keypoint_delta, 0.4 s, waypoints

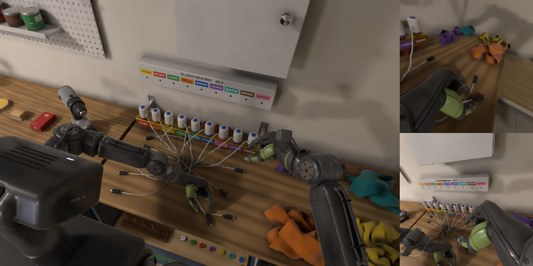R 147 564 475, -68 69 25, 33 -2 94, 15, tips 15 26 124, 15 68 126, 6 43 75, -10 40 66, -22 39 60. L 25 839 455, 30 70 -65, -90 -1 -43, 16, tips 15 -25 124, 15 -68 125, 6 -44 74, -10 -40 66, -21 -39 60. Base. Camera 875, 1 72 70, 100 -1 0

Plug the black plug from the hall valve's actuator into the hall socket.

R500500500t500500500i500500499m500500499r500500500l500500500 L512524475506501504497500499t500496500i500504500m500500500r500500500l501500500 B500500500
